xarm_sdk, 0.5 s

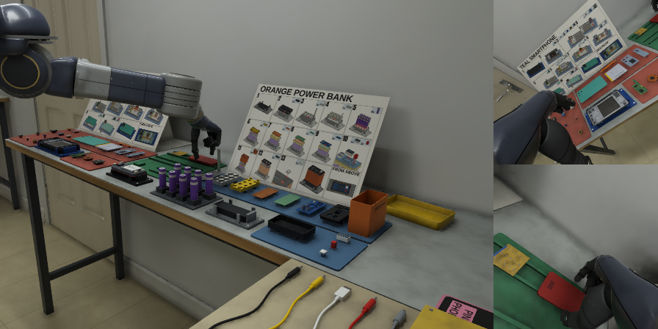R 628 -145 38, 0 0 -100, 100 1 0, 34, tips 15 13 124, 15 81 125, 6 43 74, -10 40 66, -22 39 59. L 268 393 236, 0 0 -100, -100 0 0, 96, tips 15 12 123, 21 -106 124, 4 -106 125, -13 -107 122, -28 -104 102. Base. Camera -256 -1059 385, 74 61 -29, 64 -76 3
right.set_servo_cartesian([628.3, -144.8, 38.1, -179.8, -0.1, 90.5])
right.set_gripper_position(305)
right.move_thumb(15.2, 12.8, 124.4)
right.move_index(15.1, 81.1, 125.2)
right.move_middle(6.3, 43.4, 74.3)
right.move_ring(-9.8, 40.3, 66.1)
right.move_little(-21.6, 39.3, 59.4)
left.set_servo_cartesian([267.7, 392.7, 236.1, 179.9, -0.1, -90.0])
left.set_gripper_position(850)
left.move_thumb(15.0, 12.0, 123.1)
left.move_index(21.1, -105.7, 124.2)
left.move_middle(4.0, -106.2, 125.3)
left.move_ring(-12.5, -106.9, 121.5)
left.move_little(-28.2, -104.4, 102.2)
base.move(0.0, 0.0, 0.0)

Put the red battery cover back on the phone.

right.set_servo_cartesian([627.3, -145.5, 22.5, -179.8, 0.0, 90.5])
right.move_thumb(15.2, 12.5, 124.4)
right.move_index(15.2, 81.3, 125.3)
right.move_middle(6.3, 43.4, 74.4)
right.move_ring(-9.8, 40.4, 66.5)
right.move_little(-21.4, 39.3, 59.2)
left.set_servo_cartesian([267.6, 392.6, 236.1, 179.9, -0.1, -90.0])
base.move(0.0, -0.2, 0.0)
